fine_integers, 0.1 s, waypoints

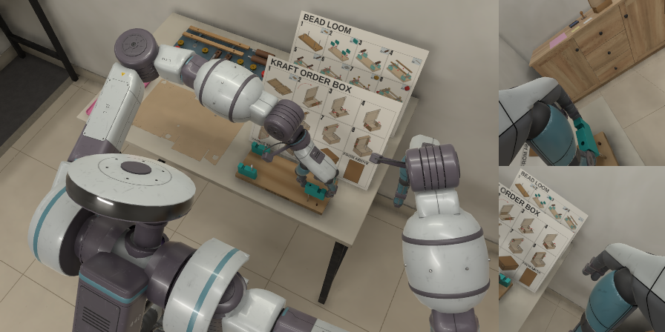R 545 -478 1127, 0 1 -100, 100 0 0, 119, tips 21 -14 152, 30 130 154, 6 130 155. L 536 -265 914, -1 -1 -100, 1 100 -1, 34, tips 21 -21 153, 21 -96 154, 9 -56 79. Base. Camera -93 -442 2068, 45 28 -85, 47 -88 -5
54523,-47819,112711,-22179,-22175,-64,11900,2129,-1358,15191,2994,12959,15360,575,13026,15451,53636,-26459,91413,-109,-31347,102,3422,2100,-2119,15304,2125,-9555,15430,873,-5607,7881,0,0,0

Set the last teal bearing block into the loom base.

54608,-47834,112664,-22217,-22213,-6,11900,2124,-1353,15192,2996,12954,15362,572,13023,15453,53633,-26458,90987,27,-31428,107,1869,2250,-4063,15004,2338,-7662,15133,875,-5616,7882,-94,-68,-7
